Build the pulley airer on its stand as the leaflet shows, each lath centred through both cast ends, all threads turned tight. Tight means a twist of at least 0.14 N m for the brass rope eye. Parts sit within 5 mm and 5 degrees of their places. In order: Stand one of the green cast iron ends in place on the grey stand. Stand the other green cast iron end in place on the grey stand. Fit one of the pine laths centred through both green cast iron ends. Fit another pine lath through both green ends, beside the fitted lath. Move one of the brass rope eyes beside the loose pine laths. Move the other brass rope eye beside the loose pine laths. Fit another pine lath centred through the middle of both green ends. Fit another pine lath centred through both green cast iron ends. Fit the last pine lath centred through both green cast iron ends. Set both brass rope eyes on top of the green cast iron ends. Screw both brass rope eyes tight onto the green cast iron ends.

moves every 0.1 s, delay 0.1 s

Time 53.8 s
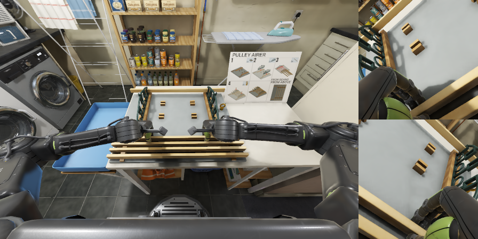C550 R530626330500600497498503600011t515534625i521559626m504559626r487559622l472558609e607573292 L463627329499600497502497400011t515466625i521441626m504440626r487441622l472441609e389582287 E500550

Rt501512496i500495498m500498498r500498499 Lt501489496i500505498m500503498r500501500
Rt501514495r501497499 Lt501486495i499506498r501502499
Rt501514495i500494498m500496499 Lr501503499
Rr501497499 Lm501503499r501503499
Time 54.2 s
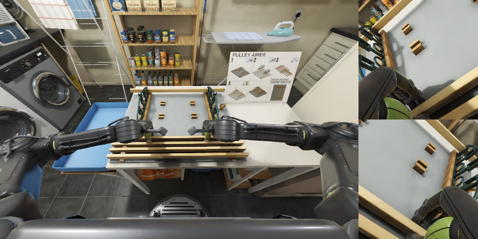C550 R530626330500600497498503600009t515535624i521559625m504559625r487559622l472556609e607573292 L463627329499600497501497400009t515465624i521441625m503441625r487441622l472444609e389582287 E500550

Rl500499500 Li500506498l500501500
hold
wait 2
R500495499 L500495499
R501491499 L501491499
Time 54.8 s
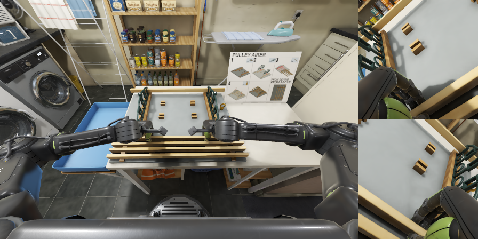C550 R530626330500600497498503600009t515535624i521559625m504559626r488558622l472556609e607572292 L463627329499600497501497400009t515465624i521442625m504441625r488441622l472444609e389582287 E500550

R504483500e503489500 L504484500
R509477500500500499500e505483499 L509479500500500499500
R520472501501500498500 L520476500500500498500
R531469501501501497500 L532477500501499497500e524498525
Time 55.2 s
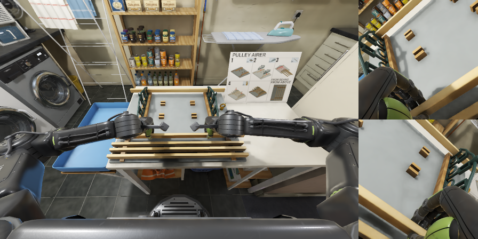C550 R533619330501600497497503600009t515535624i521559625m504559626r488558622l472556609e609568292 L465620330500600497501497400009t515465624i521442625m504441625r488441622l472444609e390581289 E500550

R542468501501501496500 L542478501501499496500e535498530
R547468503501500495500 L547478503501500495500e540499529
R545469509500500496500 L545479509501500495500e542497526
R537470517500500496500 L538480516500500496500
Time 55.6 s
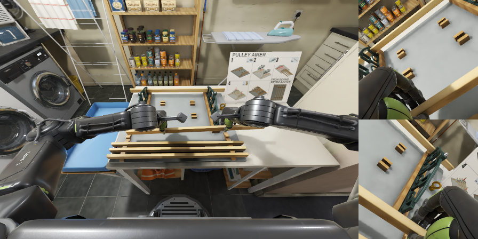C550 R553604332508600499498501600009t515535624i521559625m504559626r488558622l472556609e621558278 L486610332507600498502498400009t515465624i521442625m504441625r488441622l472444609e408579304 E500550

R525472531500500496500 L526482530500500496500
R514475544500500496500 L515483544501500496500
R507477553501501496500 L508485554501499496500
R504478557501501497500 L504485558501499496500
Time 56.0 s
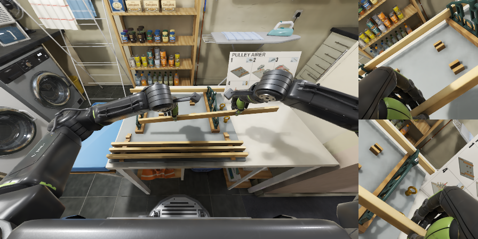C550 R562594350513599499498501600009t515535624i521559625m504559626r488558622l472556609e619554282 L495603349512599498502498400009t515465624i521442625m504441625r488441622l472444609e417576309 E500550

R502479558501500497500m500497499r500496498l501500500e476490531 L503486558501500496500e514486509
R501482558501500497500e472490532 L502487558501500497500e516485509
R500487558e469493532 L501490559e522487509
R499494558 L499495559e527488509
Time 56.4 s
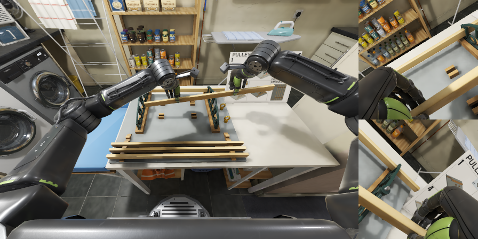C550 R563587375516599499498502600009t515535624i521559625m504559626r487558622l473556609e607550295 L496599374516599497501497400009t515465624i521442625m504441625r488441622l472444609e425570313 E500550

R496503555 L496502556t502488496i500505498r500504498l501501500e528490508
R493511548501500500500 L492508549
R490516536501500501500 L490512536501500501500
R490517523 L489513524
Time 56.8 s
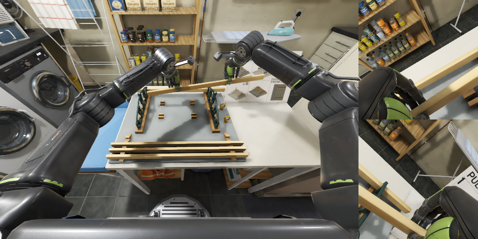C550 R561590395515599498498502600009t515535624i521559625m504559626r487558622l473556609e593551305 L494602395515599497501497400009t515465624i521442625m504441625r487442622l473445610e436566315 E500550

R492512511 L492510512
R494507503 L494506504502499500500
R497503500501501500500
L498500499
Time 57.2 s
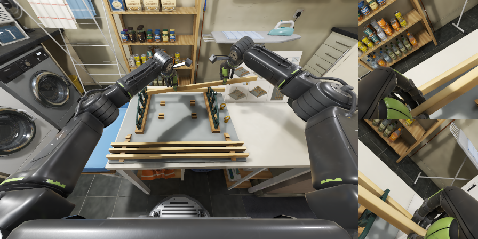C550 R559594399515599499498501600009t515535624i521559625m504559626r487558622l473556609e589553307 L492605398514599498501498400009t515465624i521442625m504441625r487442622l473445610e437567315 E500550

Rt502513496l499500500
hold
hold
hold
R498498498 L498498498
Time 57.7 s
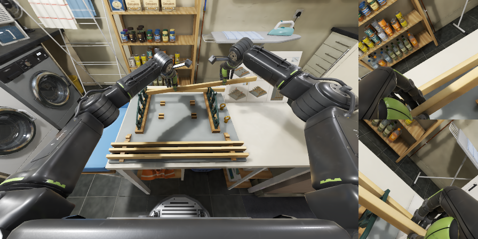C550 R559594399515599499498501600009t515535624i521559625m504559626r487558622l472556609e589553307 L492605398514599499501498400009t515465624i521442625m504441625r487442622l473445610e437567315 E500550

R498498497 L497498497
hold
hold
L499499499
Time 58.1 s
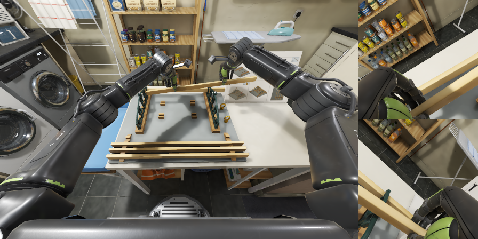C550 R559594399515599499498501600009t515535624i521559625m504559626r487558622l472556609e589553307 L492605398514599499501498400009t515465624i521442625m504441625r487442622l473445610e436567315 E500550

hold
R498499499 L498499499
R496499499 L496500499
R494500499 L494500498
R494500498 L493500498
R494499498i499495499l501500500 L494499498
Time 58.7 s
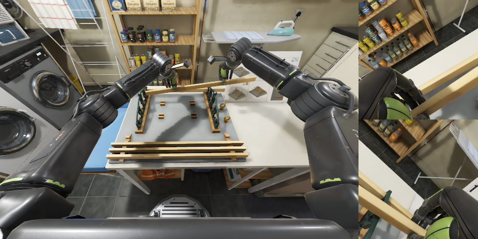C550 R557595399515599499498501600009t515535624i521558625m504559626r487558622l472556609e588554308 L490606398514599499502498400009t515465624i521442625m504441625r487442622l473445610e435568315 E500550

R495498498 L495499499
R495498499 L494498499
R494498499 L494498499
R494499499 L493498498
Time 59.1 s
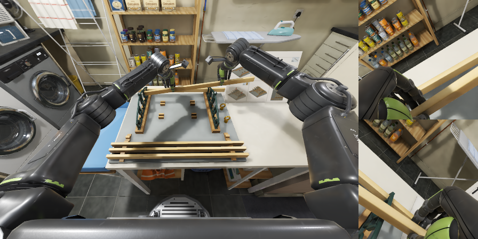C550 R555595399515599499498501600009t515535624i520559626m504559626r487558622l473556609e587554308 L488606398514599499501498400009t516465624i521442625m504441625r487442622l473445610e433568314 E500550

R493500498 L493500498
R494500498 L494500499
L496499499
hold
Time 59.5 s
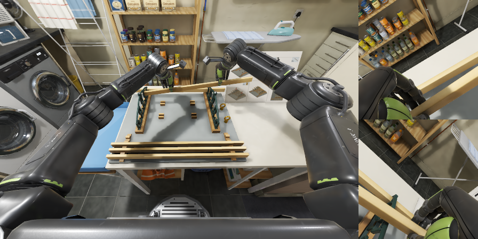C550 R553595399515599499498501600009t515535624i520559626m504559626r487558622l473556609e586554309 L486606398514599499501498400009t516465624i521442625m504441625r487442622l473445610e432569314 E500550

Rl499500500
hold
hold
Lt501488496i499504499m499502499
hold
R501499499
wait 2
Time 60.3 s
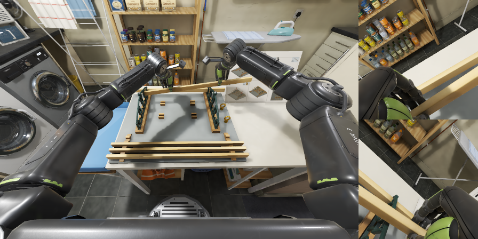C550 R553595399515599499498501600009t515535624i520559626m504559626r487558622l472556609e586554309 L486606398514599499501498400009t516465624i521441625m503441625r487442622l473445610e432569314 E500550

hold
R497499498 L496499499t500494499i500502500m500501500r500502499
R494499498 L493500499t499500500i500501500m500501500r500501500
R492499499 L491500498t500502500i500498500m500498500r500498500l500498500
R492499499 L492498498t500504500i500495500m500495500r500496500
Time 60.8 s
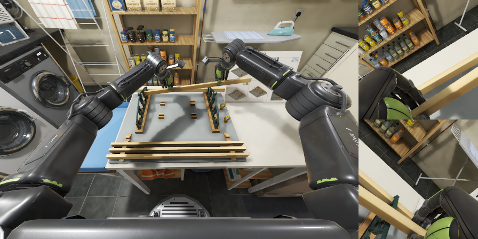C550 R552595399515599499498501600009t515535624i520559626m504559626r487558622l472556609e585554309 L485606398514599499502498400011t515467625i521441626m503441626r487441622l473445609e430569314 E500550

R493499498 L495489498t500505500i500494500m500493500r500492500l500490500
R491500498 L499478498t500504500m500495500r500494500l500493500
R485501498 L500472498m501498500r500497500l501494500
R476502498e484499506 L500474497t500499500i500501500m501502500r500502500l499497500
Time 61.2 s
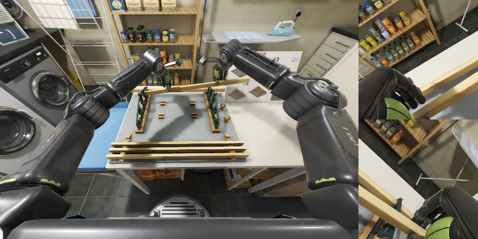C550 R549596399515599499498501600009t515535624i520559626m504559626r487558622l472556609e583554310 L483601398515599499502498400022t515471624i521435626m503434625r487434622l473437610e429566314 E500550

R462504498t501513496i500495498l501500500e474497510 L495484492
R449505499 L489495485500500501500e483500496
R442507498 L479503472499500502500e470506492
R442506498 L473502461499500502500e460507487
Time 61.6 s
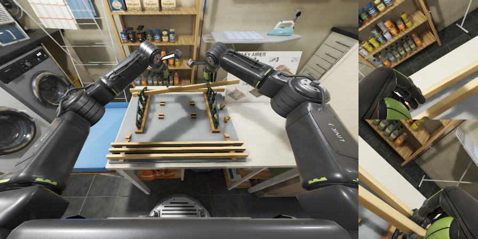C550 R531599399515599499498501600009t515535624i520558625m504559626r487558622l473556609e570554314 L480596394513599499502499400019t515470624i521436626m504436625r487436622l472435610e421565312 E500550

R443507497 L469504453499500503500
R443507497 L467503450499501503500
R448508498500500501500 L467504449499501503500
R454510498500500502500 L467504449499500504500
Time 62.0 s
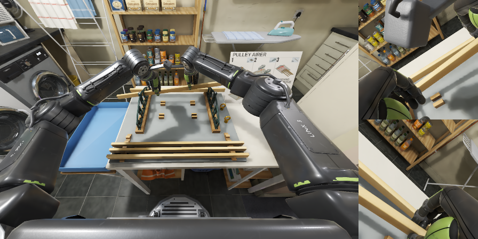C550 R507602398515599499498502600009t515535624i520558625m504559626r487558622l473556609e549556316 L467597374510600498502498400019t515470624i521436626m504436625r487436622l472434610e402569303 E500550

R472512498500500505500 L468504450498500504500
R489514499501500508500 L468503450498500504500
R503515500501501508500 L469504449498500504500e463496464
R507512499500500508500 L469504449499501503500e465494460
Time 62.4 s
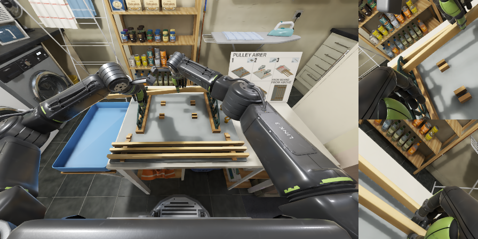C550 R497608398507600498498502600009t515535624i520559625m504559626r487558622l473556609e546560316 L453600353504600498502498400019t515470624i521436626m504436625r487436622l472434610e386569289 E500550

R507507498500500505500 L467505453499501503500e467492457
R506504498500500503500 L466508457499500503500e469490454
L467509464
L470511472
